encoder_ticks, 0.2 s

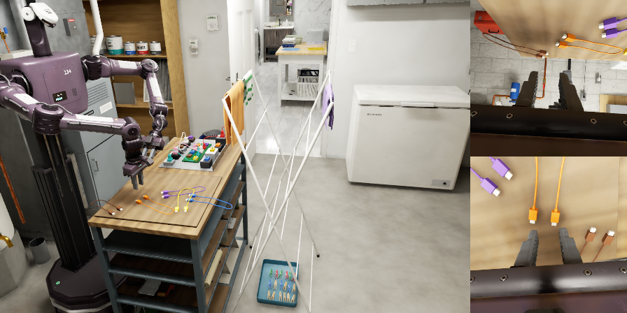R joints 76 11 -101 69 -72 -2 -35, 486 -19 107, -10 7 -99, 3 -100 -7, 29. L joints 72 65 -113 105 -17 22 -136, 419 126 147, 9 -79 -61, 99 11 1, 29. Torso joints 876. Base. Camera 1457 -999 848, -40 81 -43, 90 43 -4
2911,2178,899,2832,1232,2031,1655,29,2863,2785,766,3243,1849,2300,500,29,876,0,0,2048

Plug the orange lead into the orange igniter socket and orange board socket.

2874,2153,891,2789,1237,1996,1738,29,2878,2777,754,3278,1802,2229,494,29,876,0,0,2048
